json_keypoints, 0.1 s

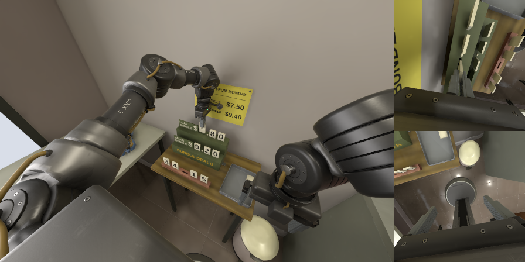R 313 -49 312, 0 0 -100, 0 -100 0, 110. L 663 312 221, 0 0 -100, -100 -4 0, 5. Base. Camera 124 43 685, 66 38 -65, 50 -87 0
{"right": {"points": [313.1, -49.2, 432.2, 313.2, 15.8, 312.2, 313.1, -114.2, 312.2]}, "left": {"points": [662.7, 311.4, 341.5, 650.3, 311.1, 221.4, 675.6, 312.1, 221.5]}, "base": [0.0, 0.0, 0.000]}

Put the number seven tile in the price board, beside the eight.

{"right": {"points": [313.2, -49.5, 432.2, 313.3, 15.5, 312.2, 313.1, -114.5, 312.2]}, "left": {"points": [662.9, 311.4, 339.2, 649.9, 311.1, 219.2, 676.3, 312.1, 219.3]}, "base": [0.2, 0.0, 0.000]}
